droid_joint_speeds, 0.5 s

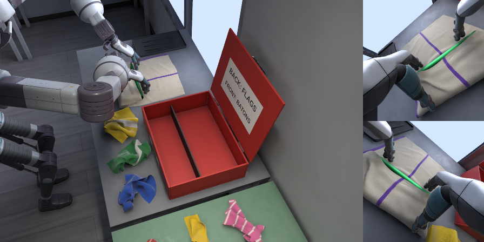R joints 125 36 -117 116 57 -63 86, 652 -44 44, -21 -2 -98, 97 9 -21, 119, tips 21 -13 152, 30 129 154, 6 129 155. L joints 131 48 -124 118 57 -56 78, 654 163 43, -21 3 -98, -97 9 21, 119, tips 21 12 152, 30 -129 154, 6 -129 154. Torso joints 413. Base. Camera 527 -1238 1254, 20 59 -78, 95 -32 0

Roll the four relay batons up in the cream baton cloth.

[0.00, 0.01, -0.05, 0.09, -0.19, -0.01, 0.16, 0.00, 0.000, -0.019, -0.011, 0.000, 0.019, -0.012, 0.000, 0.020, -0.012, -0.04, 0.05, 0.00, 0.09, -0.22, -0.02, 0.13, 0.00, 0.000, 0.020, -0.012, 0.000, -0.019, -0.012, 0.000, -0.020, -0.010, -0.006, 0.000, 0.000, 0.000]
